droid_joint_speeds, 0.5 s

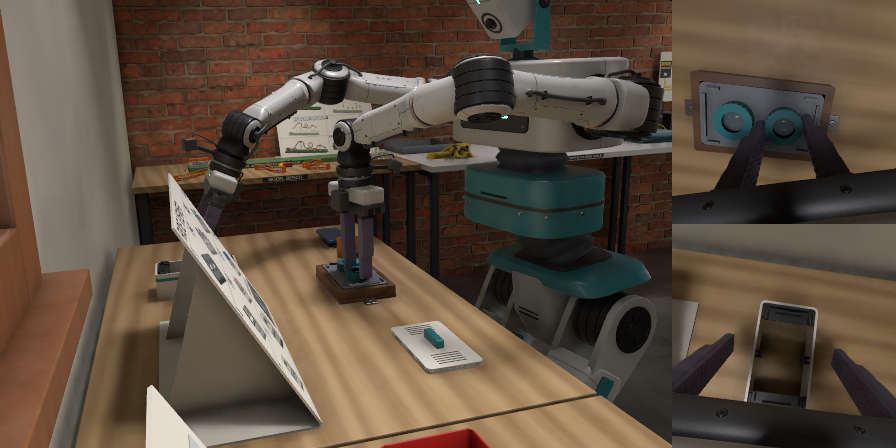R joints 104 21 -123 60 -85 55 51, 706 -224 87, 43 -8 -90, -18 -98 0, 128. L joints 99 2 -108 85 -78 74 84, 430 -46 47, 0 0 -100, -8 100 0, 47. Torso joints 316. Base. Camera 965 995 416, -42 -88 -23, -90 44 -4

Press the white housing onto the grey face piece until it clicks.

[-0.21, -0.05, -0.04, -0.09, -0.09, -0.17, 0.06, 0.16, -0.06, 0.01, 0.05, 0.00, -0.06, 0.05, -1.02, 0.67, 0.000, 0.000, 0.000, 0.000]
